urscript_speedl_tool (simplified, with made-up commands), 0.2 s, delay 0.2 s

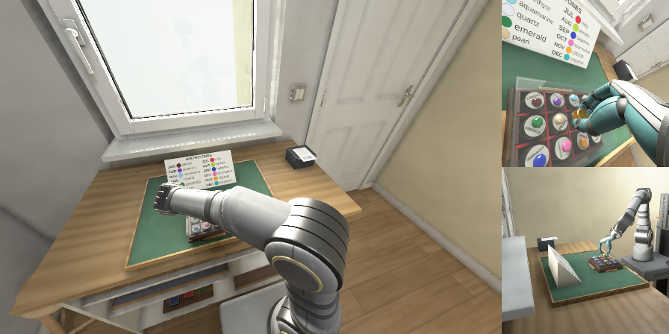R -145 487 361, 0 100 3, 49 -2 87, 12, tips 13 28 104, 18 53 105, 4 51 105. Base. Camera 569, 0 63 78, 100 0 0

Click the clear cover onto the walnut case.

speedl(in_tool([-0.004, -0.001, -0.001, 0.00, 0.00, 0.00]), a=5)
rq_move(255)
set_thumb([0.000, 0.000, 0.000])
set_index([0.000, 0.000, 0.000])
set_middle([0.000, 0.000, 0.000])
set_base([0.000, 0.000, 0.00])
